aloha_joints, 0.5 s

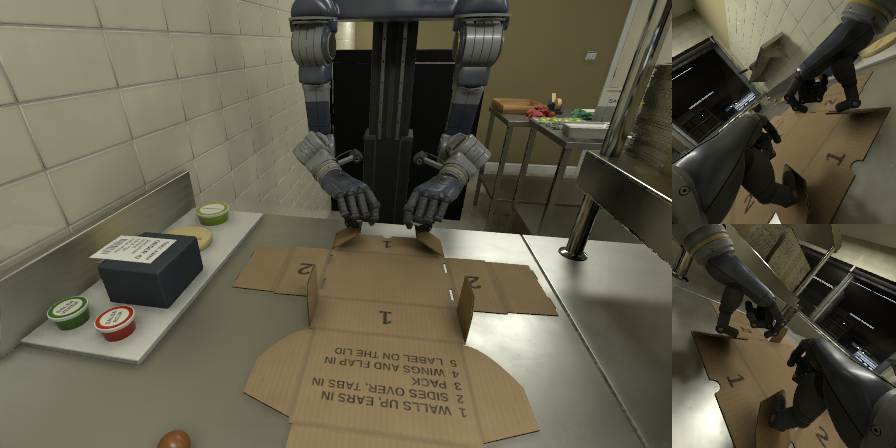R joints 9 -6 -17 107 42 -48 -47, 458 -21 55, 36 33 -87, 65 58 49, 30, tips 16 16 107, 16 78 107, 6 44 74, -10 40 66, -22 39 60. L joints 4 -13 -6 112 39 -44 -44, 455 82 55, 42 -25 -87, -75 44 -49, 29, tips 15 -16 107, 16 -77 108, 6 -44 74, -10 -40 66, -22 -39 59. Torso joints 689. Base. Camera 1102 37 404, -87 -16 -46, -18 98 0
[0.076, -0.219, -0.111, 1.953, 0.683, -0.759, -0.771, 0.31, 0.015, -0.016, 0.107, 0.016, -0.077, 0.108, 0.006, -0.044, 0.074, -0.010, -0.040, 0.066, -0.022, -0.039, 0.059, 0.151, -0.102, -0.305, 1.862, 0.729, -0.834, -0.825, 0.31, 0.016, 0.016, 0.107, 0.016, 0.078, 0.107, 0.006, 0.044, 0.074, -0.010, 0.040, 0.066, -0.022, 0.039, 0.060, 0.689, 0.000, 0.000, 0.000]

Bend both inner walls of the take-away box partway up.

[0.141, -0.008, -0.128, 2.146, 0.150, -1.216, -0.084, 0.31, 0.016, -0.016, 0.107, 0.016, -0.078, 0.108, 0.006, -0.044, 0.075, -0.010, -0.040, 0.066, -0.021, -0.039, 0.059, 0.158, 0.059, -0.307, 2.079, 0.157, -1.210, -0.050, 0.32, 0.015, 0.016, 0.107, 0.016, 0.078, 0.107, 0.006, 0.044, 0.074, -0.010, 0.040, 0.066, -0.021, 0.039, 0.060, 0.689, 0.000, 0.000, 0.000]
